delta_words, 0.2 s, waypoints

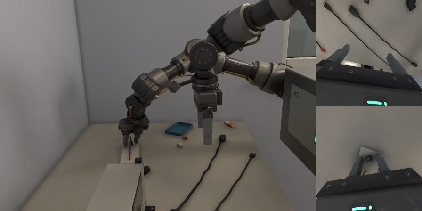R -134 492 1141, -23 91 36, 84 0 55, 40. L 112 311 772, 0 100 0, 0 0 100, 110. Base. Camera 519, -1 29 96, 100 4 0

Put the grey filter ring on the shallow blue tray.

R up 1 close 29 B500500500
